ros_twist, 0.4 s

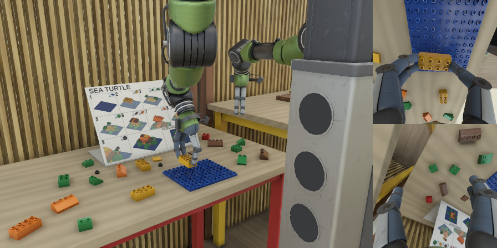R 589 -214 162, 0 0 -100, -80 60 0, 126, tips 0 -75 146, 12 74 147, -12 74 147. L 404 105 65, 2 1 -100, -99 -13 -2, 57, tips 0 36 144, 12 -38 146, -12 -38 146. Base. Camera -451 475 438, 88 -38 -27, -40 -92 -1

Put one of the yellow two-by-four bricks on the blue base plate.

right_twist: {linear: {x: 0.000, y: -0.001, z: 0.000}, angular: {x: 0.00, y: 0.00, z: 0.00}}
right_gripper: {position: 0.126}
right_thumb: {thumb_x: 0.000, thumb_y: 0.000, thumb_z: 0.000}
right_index: {index_x: 0.000, index_y: 0.000, index_z: 0.000}
right_middle: {middle_x: 0.000, middle_y: 0.000, middle_z: 0.000}
left_twist: {linear: {x: -0.004, y: -0.059, z: -0.042}, angular: {x: 0.01, y: 0.02, z: 0.07}}
left_gripper: {position: 0.042}
left_thumb: {thumb_x: 0.000, thumb_y: 0.000, thumb_z: 0.000}
left_index: {index_x: 0.000, index_y: 0.000, index_z: 0.000}
left_middle: {middle_x: 0.000, middle_y: 0.000, middle_z: 0.000}
cmd_vel: {linear: {x: 0.000, y: 0.000}, angular: {z: 0.000}}
